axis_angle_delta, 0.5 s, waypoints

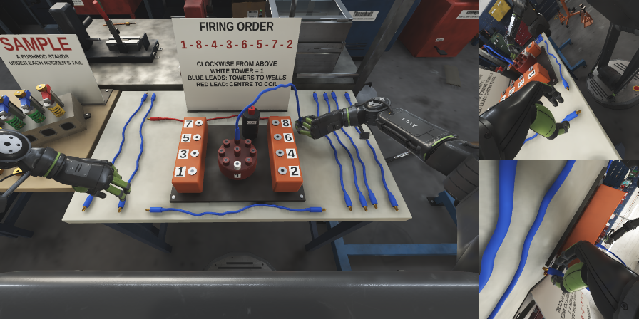R 587 -219 901, 72 57 -39, -69 68 -26, 9, tips 14 32 124, 23 55 126, 6 57 125, -10 41 57, -21 41 52. L 303 345 923, 0 -1 -100, -2 100 -1, 40, tips 15 -20 124, 24 -74 125, 6 -75 125, -10 -40 66, -22 -39 60. Base. Head 0 57. Camera 93 1 1429, 54 0 -84, 0 -100 0

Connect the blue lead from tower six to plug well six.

right position: -5.1 2.6 8.5; rotation: 0.85 0.16 0.50 10.8; gripper: 0.0; thumb: 0.8 4.7 -2.8; index: -0.6 -2.7 -1.4; middle: -0.1 -2.2 -1.3; ring: -0.1 0.2 -0.1; little: 0.0 0.1 -0.1
left position: 0.0 0.0 0.0; rotation: 0.26 -0.26 0.93 0.6; thumb: 0.0 0.0 0.0; index: -0.1 -0.1 0.0; middle: 0.0 0.0 0.0; ring: 0.0 0.0 0.0; little: 0.0 0.0 0.0
base: 0.0 0.0 0.0
